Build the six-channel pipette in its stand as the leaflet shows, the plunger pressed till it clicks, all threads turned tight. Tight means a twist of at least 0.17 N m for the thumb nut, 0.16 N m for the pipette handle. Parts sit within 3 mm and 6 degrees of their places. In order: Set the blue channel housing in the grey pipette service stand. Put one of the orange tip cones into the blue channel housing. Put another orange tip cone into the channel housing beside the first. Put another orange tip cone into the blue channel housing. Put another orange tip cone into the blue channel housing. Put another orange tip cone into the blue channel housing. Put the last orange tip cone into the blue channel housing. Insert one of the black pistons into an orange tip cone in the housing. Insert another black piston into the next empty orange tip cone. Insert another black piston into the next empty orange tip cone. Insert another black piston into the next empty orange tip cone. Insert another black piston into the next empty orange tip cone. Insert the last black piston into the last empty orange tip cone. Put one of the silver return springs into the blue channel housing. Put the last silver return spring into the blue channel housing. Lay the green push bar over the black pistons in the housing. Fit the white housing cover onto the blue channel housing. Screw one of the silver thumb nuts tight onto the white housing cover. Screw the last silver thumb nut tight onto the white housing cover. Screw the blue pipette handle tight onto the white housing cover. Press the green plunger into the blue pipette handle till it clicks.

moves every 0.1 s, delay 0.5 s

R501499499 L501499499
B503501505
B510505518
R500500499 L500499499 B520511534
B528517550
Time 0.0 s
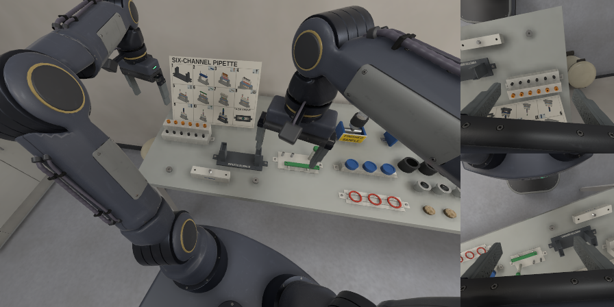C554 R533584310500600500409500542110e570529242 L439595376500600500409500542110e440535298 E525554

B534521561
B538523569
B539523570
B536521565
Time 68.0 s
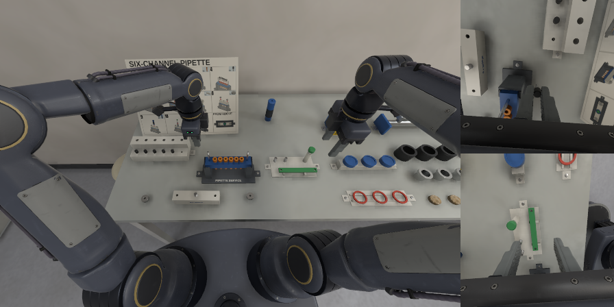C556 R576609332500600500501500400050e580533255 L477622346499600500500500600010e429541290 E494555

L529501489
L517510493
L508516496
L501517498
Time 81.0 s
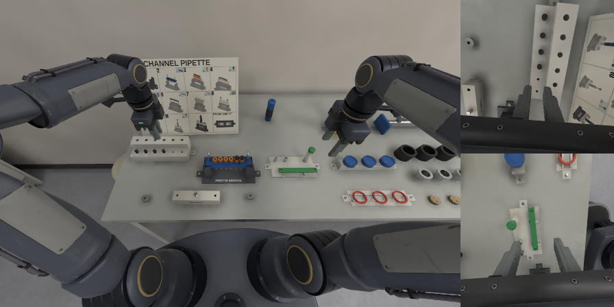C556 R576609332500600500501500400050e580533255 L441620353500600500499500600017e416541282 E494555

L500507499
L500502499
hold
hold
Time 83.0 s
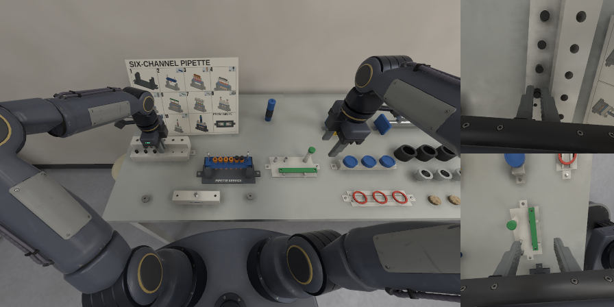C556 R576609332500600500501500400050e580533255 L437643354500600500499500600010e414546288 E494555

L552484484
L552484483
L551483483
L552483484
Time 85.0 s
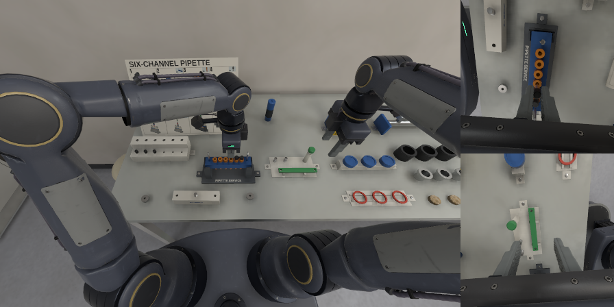C556 R576609332500600500501500400050e580533255 L503621334500600500500500600010e440540293 E494555

L500505499
L500505499
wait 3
L499504499
L499508499
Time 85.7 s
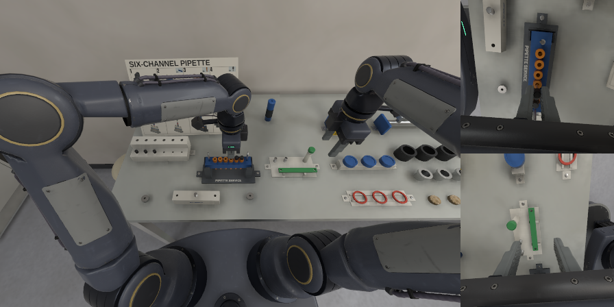C556 R576609332500600500501500400050e580533255 L503622334500600500500500600010e440540293 E494555

L499511499
L499511499
L499510499
L499510499
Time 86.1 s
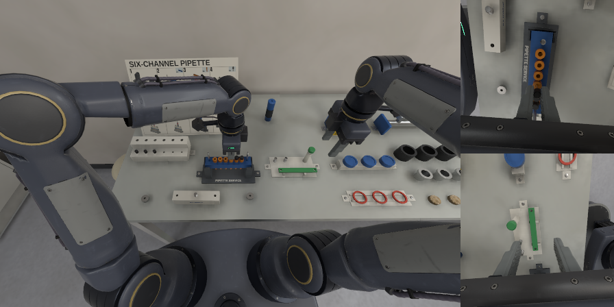C556 R576609332500600500501500400050e580533255 L503623334500600500500500600010e440540294 E494555

L499508499
hold
hold
L499504499
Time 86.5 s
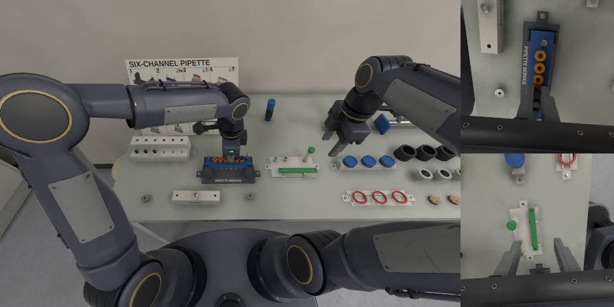C556 R576609332500600500501500400050e580533255 L503628334500600500499500600010e441541295 E494555

L499500499499501500510
L499499499500501500507
L499499499500500500500
hold
L500497499
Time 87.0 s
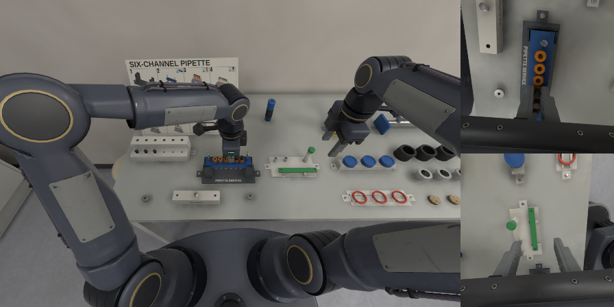C556 R576610332500600500501500400050e580533256 L503628334500600500499500600010e441541296 E494555

L500487499
L497477500
L484471503
L468473508
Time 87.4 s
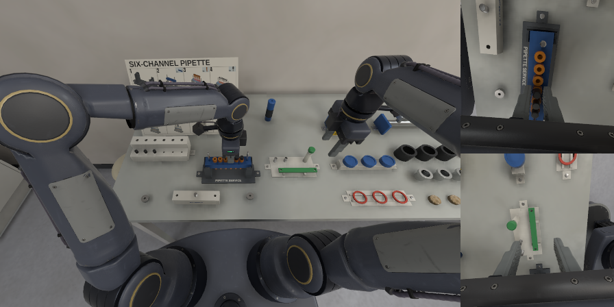C556 R576609332500600500501500400050e580533255 L503628334500600500500500600017e441541295 E494555

L455481511
L449492512
L448498512
L447500513
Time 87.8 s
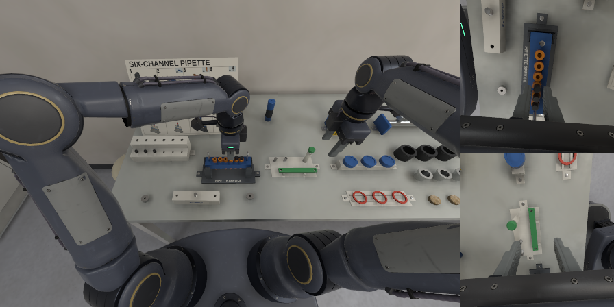C556 R576609332500600500501500400050e580533255 L502622334500600500500500600017e440540293 E494555

L447500513
L447500513
L447499513
L448499513
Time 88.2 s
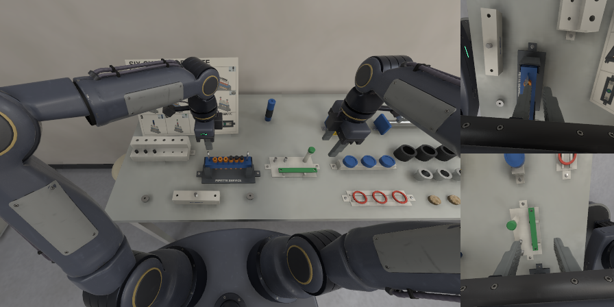C556 R576609332500600500501500400050e580533255 L486615339501600500500500600017e431538286 E494555

L446500513
L448502513
L452510512
L458520510e487510507
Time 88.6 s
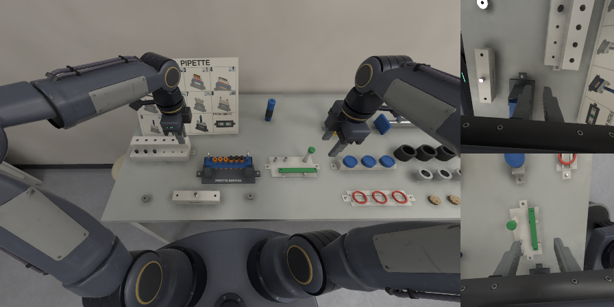C556 R576609332500600500501500400050e580533255 L461616345501600500500500600017e423538281 E494555

L470533507
L484542503
L495545500
L499543499
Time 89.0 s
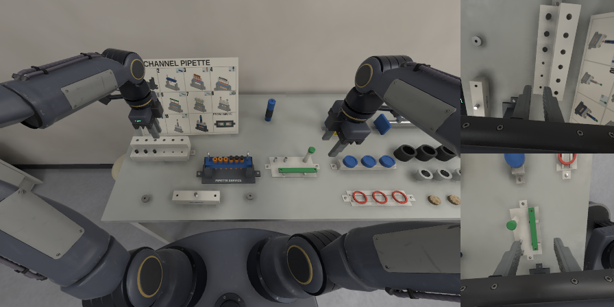C556 R576609332500600500501500400050e580533255 L440616351501600500500500600017e418539278 E494555

L500537499
L500527499
L500515499
L500506499
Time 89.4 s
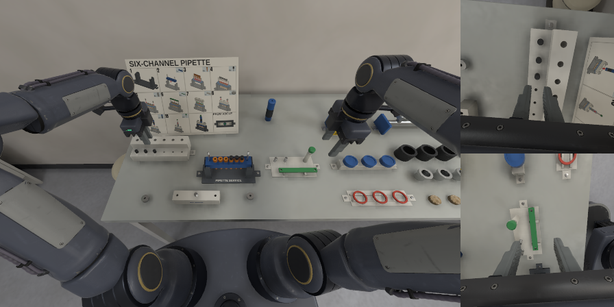C556 R576609332500600500501500400050e580533255 L429631354500600499500501600017e413543282 E494555

hold
hold
L500499499500500500483
hold
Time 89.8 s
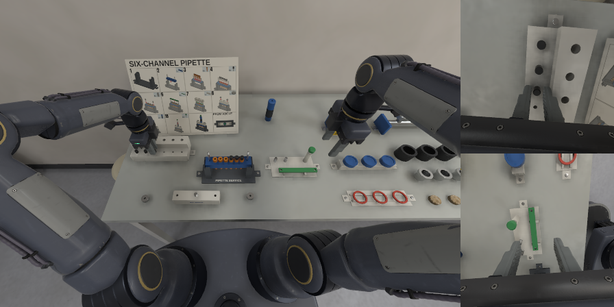C556 R576609332500600500501500400050e580533255 L429645354500600499500501600017e412547288 E494555

hold
hold
hold
hold
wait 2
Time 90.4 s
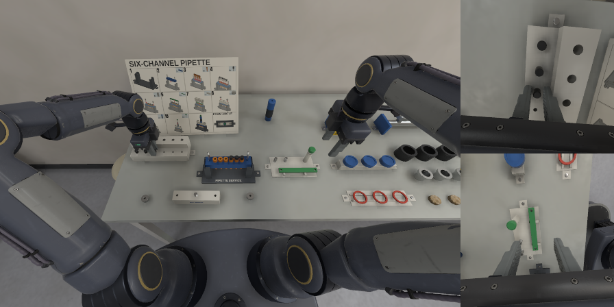C556 R576609332500600500501500400050e580533255 L429646354500600500500500600017e411547289 E494555

L500487499
L501474499
L507461498
L516456495
L530461491
L542469488
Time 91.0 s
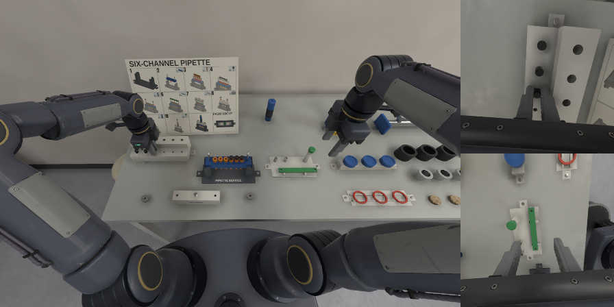C556 R576609332500600500501500400050e580533255 L429645354500600499500501600010e411547289 E494555

L549477485
L551481485
L551482485500500500500
L551482485
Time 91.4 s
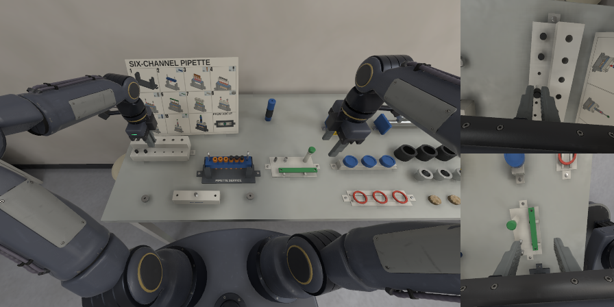C556 R576609332500600500501500400050e580533255 L433630353500600500500500600010e414543283 E494555

L553482484
L551483485
L551482485
L551482485
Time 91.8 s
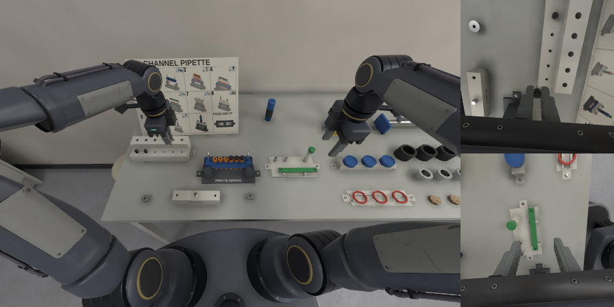C556 R576609332500600500501500400050e580533255 L453620347500600500500500600010e419539280 E494555

L547487486
L540493487
L530502490
L521511493
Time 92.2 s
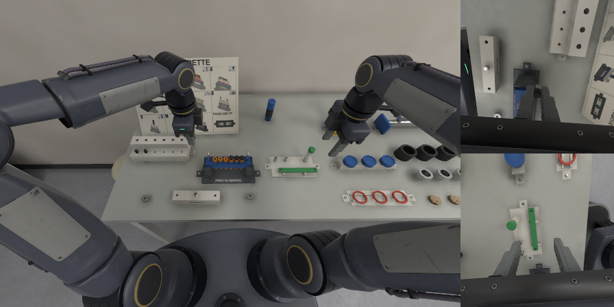C556 R576609332500600500501500400050e580533255 L475613341500600500500500600010e425537282 E494555

L512519496
L506523497
L501522498
L499519499
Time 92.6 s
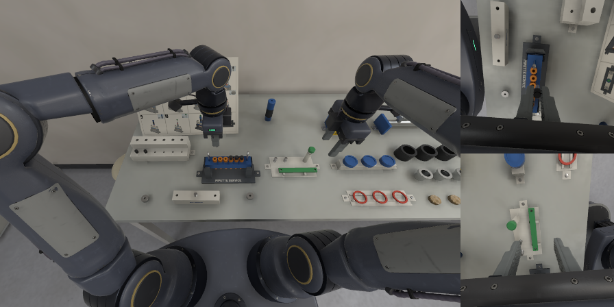C556 R576609332500600500501500400050e580533255 L493608335500600500500500600010e433537286 E494555

L499512499
hold
hold
hold
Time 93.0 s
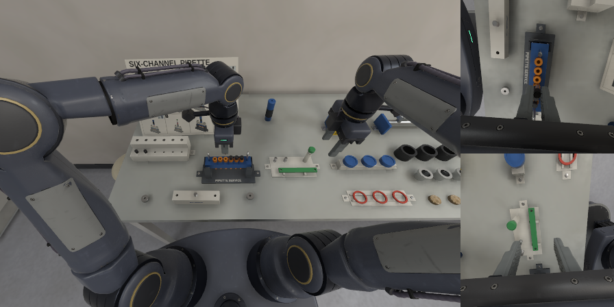C556 R576609332500600500501500400050e580533255 L498615334500600500500500600010e437538289 E494555

hold
L500501499
L500503499
L499505499
L499504499
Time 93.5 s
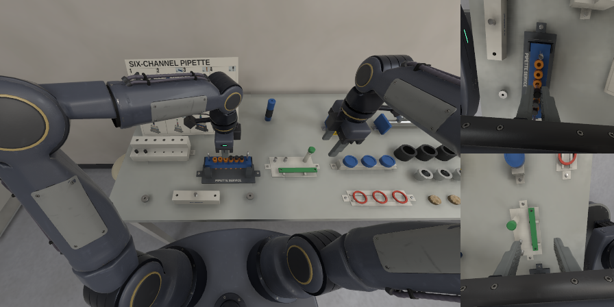C556 R576609332500600500501500400050e580533255 L498621334500600500500500600010e437539291 E494555

hold
hold
hold
L499504499
L499508499
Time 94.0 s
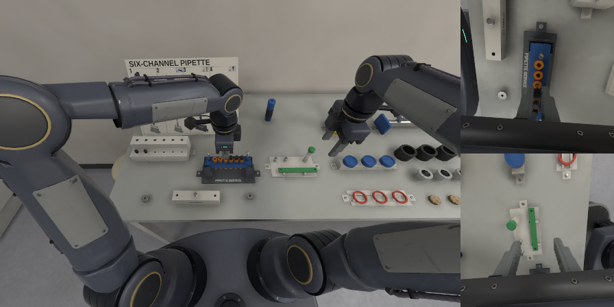C556 R576609332500600500501500400050e580533255 L498623334500600500500500600010e437539291 E494555

L499510499e499504507
L500510499
L500510499
L500510499
L499509499
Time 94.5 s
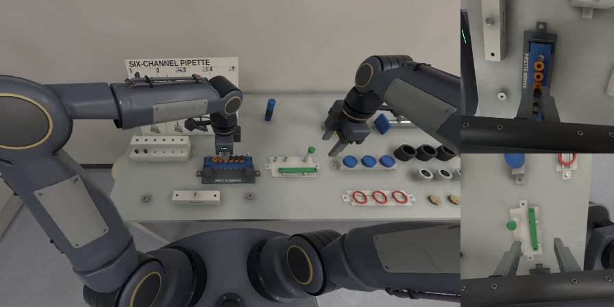C556 R576609332500600500501500400050e580533255 L498624334500600500500500600010e438539292 E494555

hold
hold
L499503499
L499500499499500500510
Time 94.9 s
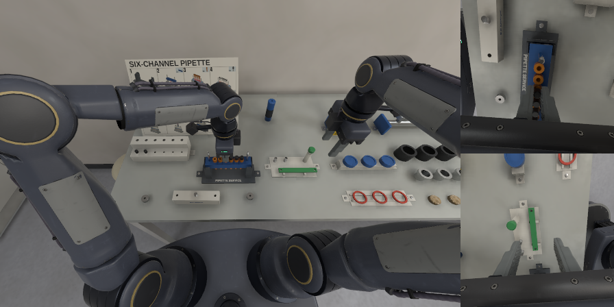C556 R576609332500600500501500400050e580533256 L498628334500600500500500600010e437541294 E494555

L499499499500500500507
hold
hold
hold
hold
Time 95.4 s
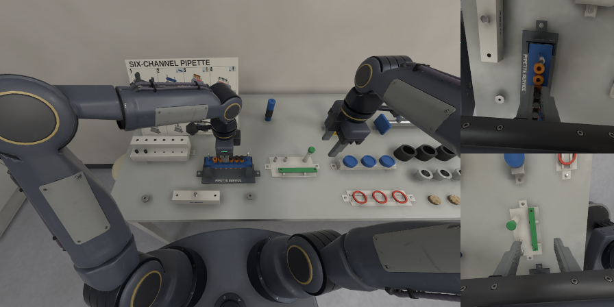C556 R576610332500600500501500400050e580533256 L498628334500600500500500600010e437541294 E494555

L500497499
L499487499
L496476500
L482471504
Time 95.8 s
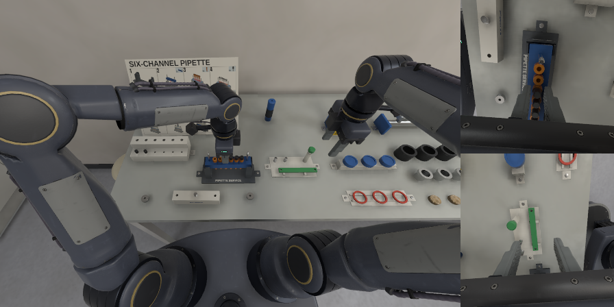C556 R576609332500600500501500400050e580533255 L498628334500600500500500600017e437541294 E494555

L466474508
L452483511
L447493512
L446498512
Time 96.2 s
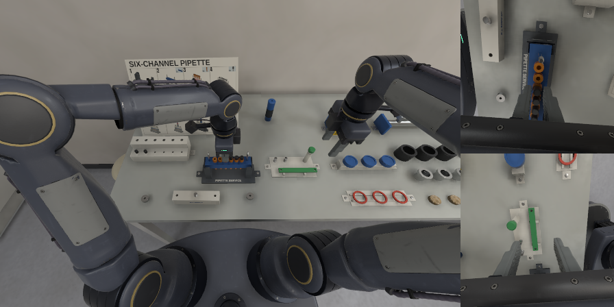C556 R576609332500600500501500400050e580533255 L498626334500600500500500600017e437540293 E494555

L445499512
L445500512
L445500513
L445500513
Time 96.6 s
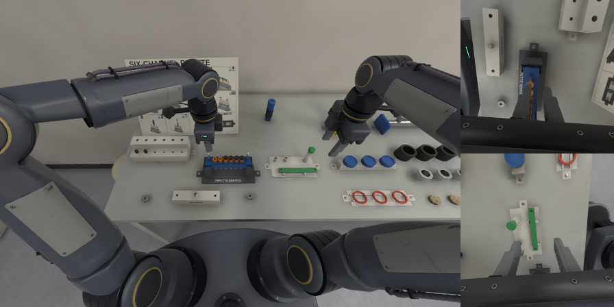C556 R576609332500600500501500400050e580533255 L483615338501600500500500600017e430538286 E494555

L445499513
L444499513
L446501513
L448509512
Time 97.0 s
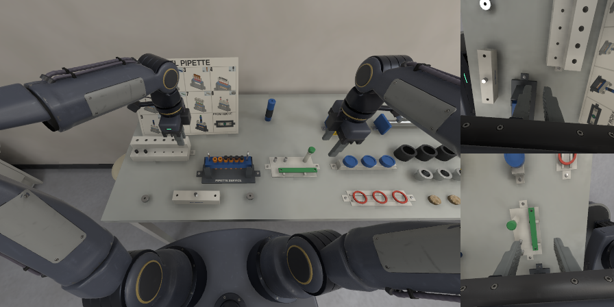C556 R576609332500600500501500400050e580533255 L461615344501600500500500600017e422538279 E494555

L454518510
L468531507
L482542504
L493547501
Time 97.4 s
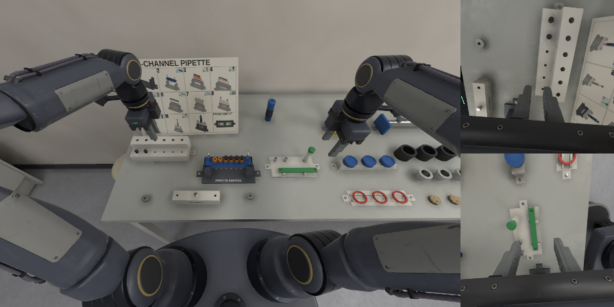C556 R576609332500600500501500400050e580533255 L438615350501600500500500600017e417539276 E494555

L498547499
L500537498
L501527499
L500514499
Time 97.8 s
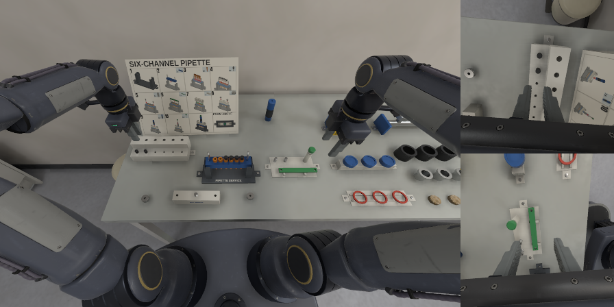C556 R576609332500600500501500400050e580533255 L421625354501600500500500600017e413542279 E494555

L500507499
hold
hold
L501499499500500500483
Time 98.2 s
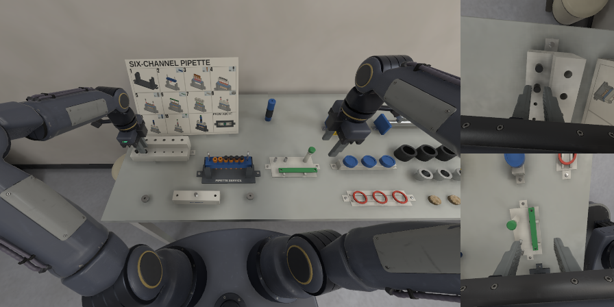C556 R576609332500600500501500400050e580533255 L420643354500600500500500600017e410546285 E494555

hold
hold
hold
hold
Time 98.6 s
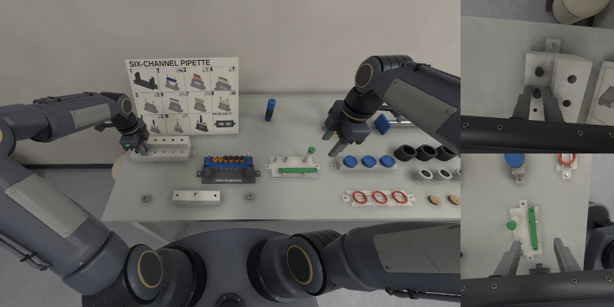C556 R576609332500600500501500400050e580533255 L420646354500600500500500600017e409548287 E494555

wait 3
L500486500
L501472499
L508460497
L517456495
L532462491
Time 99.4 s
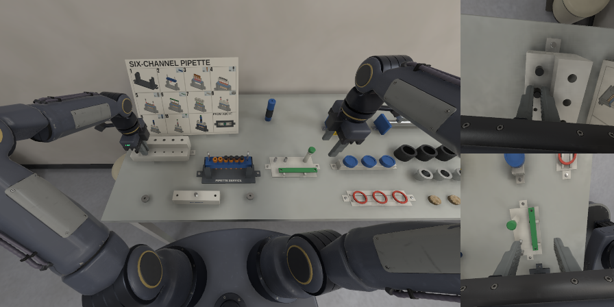C556 R576609332500600500501500400050e580533255 L420646354500600500500500600010e409548287 E494555

L544472488
L550479486
L552482485
L554483485
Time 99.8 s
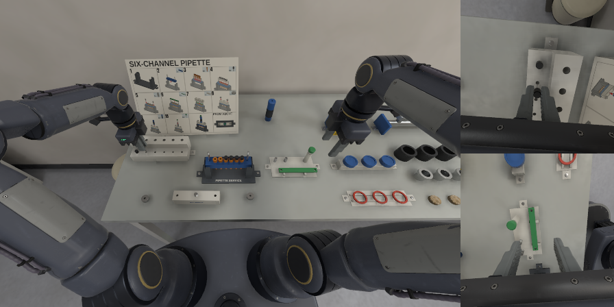C556 R576609332500600500501500400050e580533255 L421636354500600500500500600010e411545283 E494555

L553483485
L554483485
L553483485
L553483486
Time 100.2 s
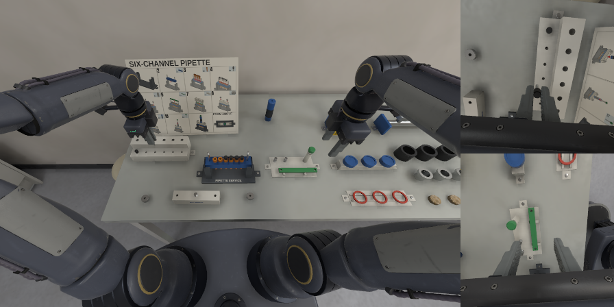C556 R576609332500600500501500400050e580533255 L435624350500600500500500600010e416540278 E494555

L553483485
L550486486e515501514
L546490487
L534500490
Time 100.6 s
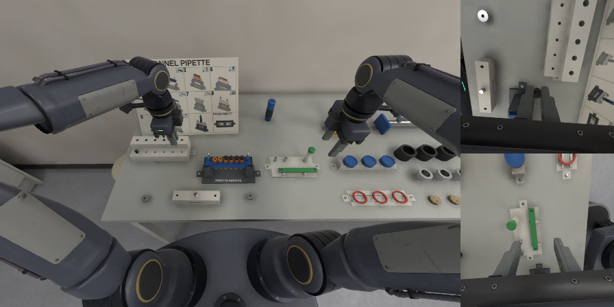C556 R576609332500600500501500400050e580533255 L460616343500600500500500600010e422537278 E494555

L525509492
L514518495
L506522497500500500500
L502523498
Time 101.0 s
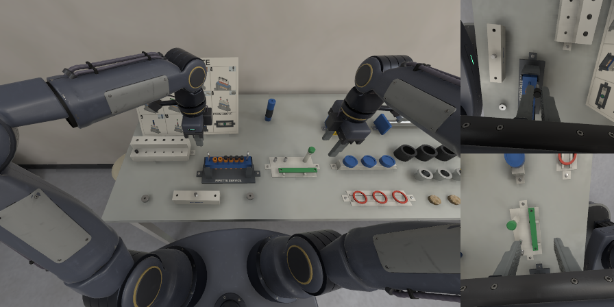C556 R576609332500600500501500400050e580533255 L482610337500600500500500600010e428537282 E494555

L500520499
L499512499
hold
hold
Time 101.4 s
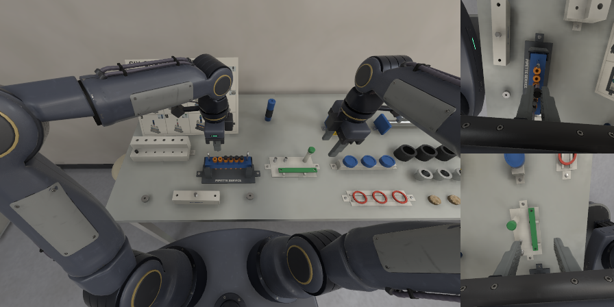C556 R576609332500600500501500400050e580533255 L493613334500600500500500600010e433538287 E494555

hold
hold
L500501499
L500503499
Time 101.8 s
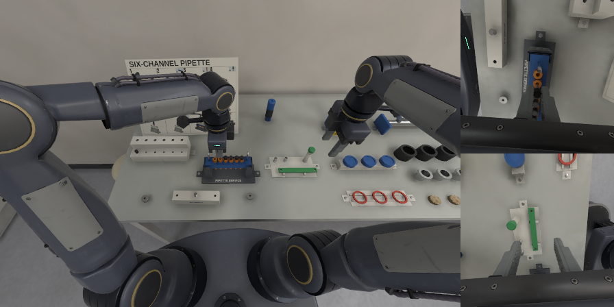C556 R576609332500600500501500400050e580533255 L494621334500600500500500600010e434539290 E494555

L500505499
hold
L499501499
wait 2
L500504499
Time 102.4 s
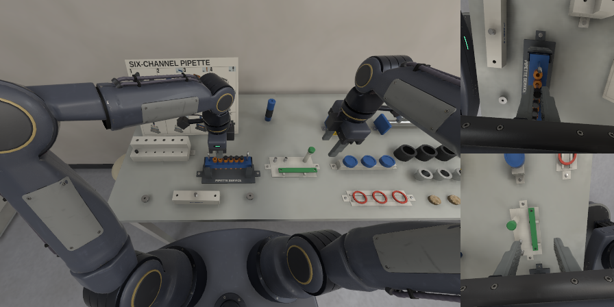C556 R576609332500600500501500400050e580533255 L494622334500600500500500600010e434539290 E494555

L500509499
L500511499
L499510499
L499511499
L499511499
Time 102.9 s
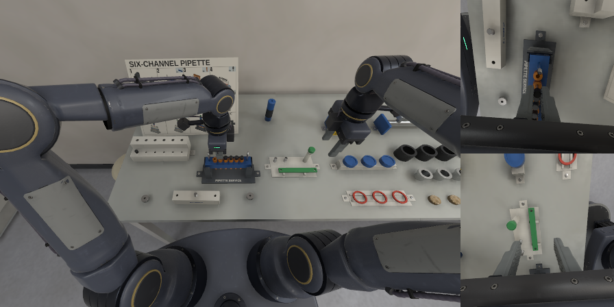C556 R576609332500600500501500400050e580533255 L494623334500600500500500600010e434539290 E494555

L499508499
hold
hold
L499503499
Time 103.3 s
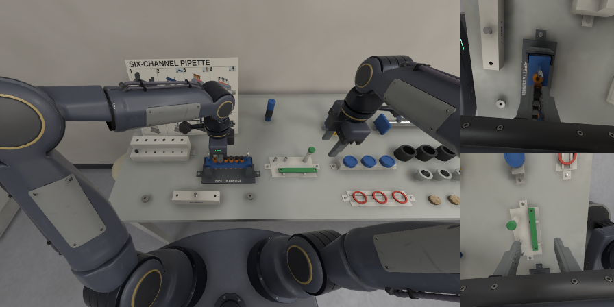C556 R576609332500600500501500400050e580533255 L494627334500600500500500600010e435540292 E494555

L499500499500500500510
L499499499500500500507
hold
hold
L499497499
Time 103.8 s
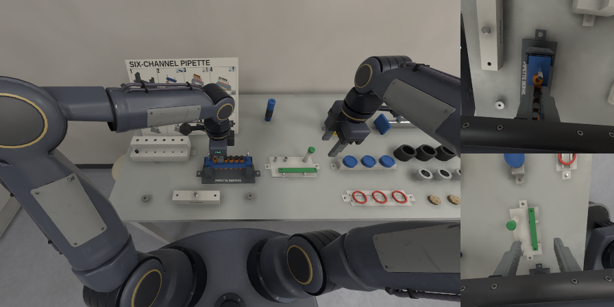C556 R576610332500600500501500400050e580533256 L494628334500600500500500600010e435540292 E494555

L499486499
L496475500
L481470504
L463474508
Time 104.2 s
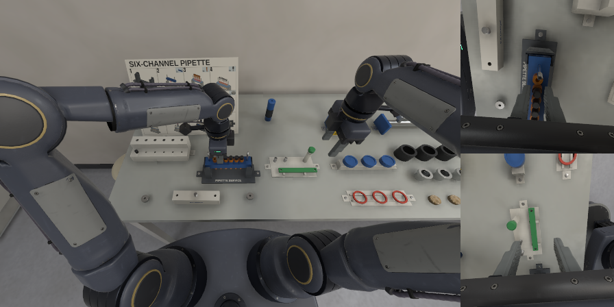C556 R576609332500600500501500400050e580533255 L494628334500600500500500600020e435540292 E494555

L450483511
L445493512
L444499512
L443500512
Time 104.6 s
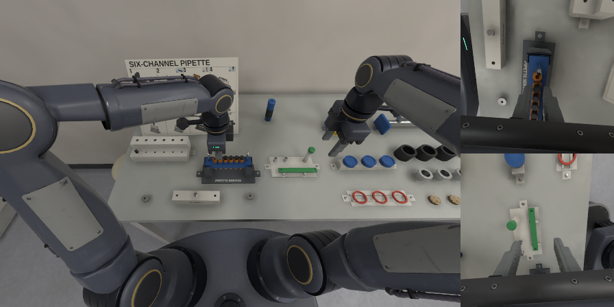C556 R576609332500600500501500400050e580533255 L493621334500600500500500600017e434539290 E494555

L444500512
L442499513
L444499512
L443500512
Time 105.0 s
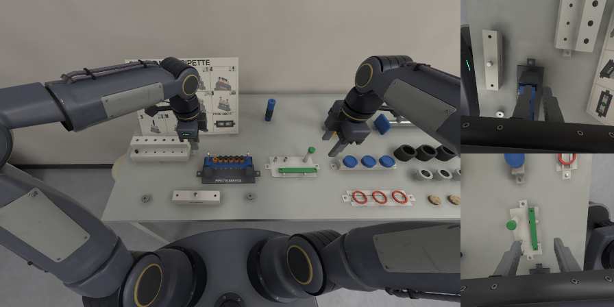C556 R576609332500600500501500400050e580533255 L475615339500600500500500600017e426537281 E494555

L444500512
L445501512
L445506512
L450515511
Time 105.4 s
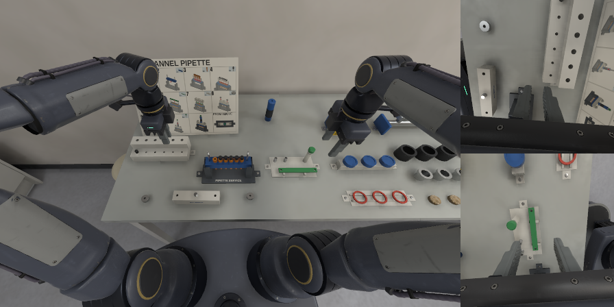C556 R576609332500600500501500400050e580533255 L448615345500600500500500600017e419537276 E494555

L465530508
L479542504
L491549501
L497548499
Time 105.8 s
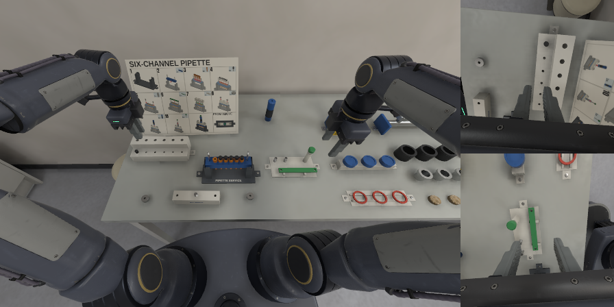C556 R576609332500600500501500400050e580533255 L425616351500600500500500600017e415539275 E494555

L500540499
L501528499
L501516499
L500506499
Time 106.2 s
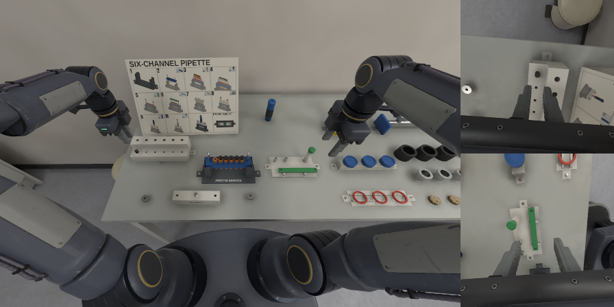C556 R576609332500600500501500400050e580533255 L412630354500600500500500600017e410543280 E494555

hold
L500500499
L500500500500500500483
hold
